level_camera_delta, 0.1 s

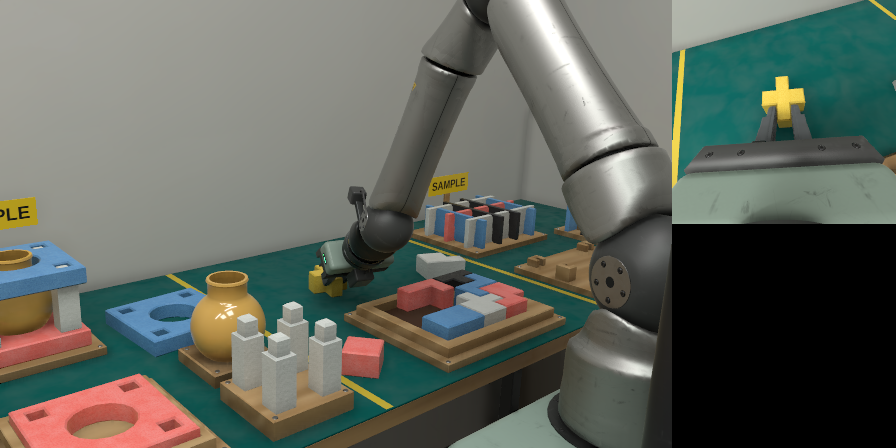R 7 405 1131, -32 61 72, 91 0 40, 20. Base. Camera 440, 1 27 96, 100 -2 0

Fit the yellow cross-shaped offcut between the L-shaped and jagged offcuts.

R502497499500502500496 B500500500
